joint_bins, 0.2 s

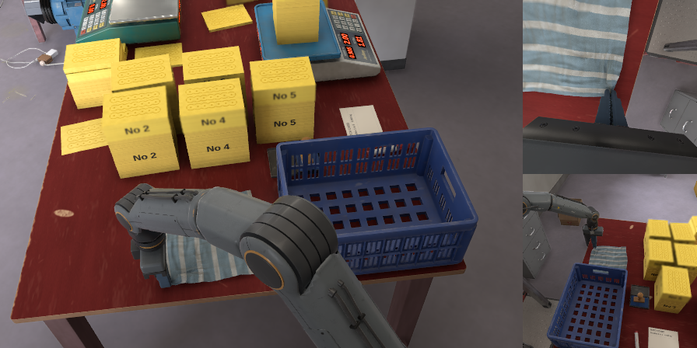R joints -44 36 89 0 55 132, 551 453 14, 1 1 -100, -100 -5 -1, 2. Torso joints 475. Camera -119 242 1082, 67 -3 -74, -10 -99 -5

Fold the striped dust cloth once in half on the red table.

129 127 125 128 131 127 9 128
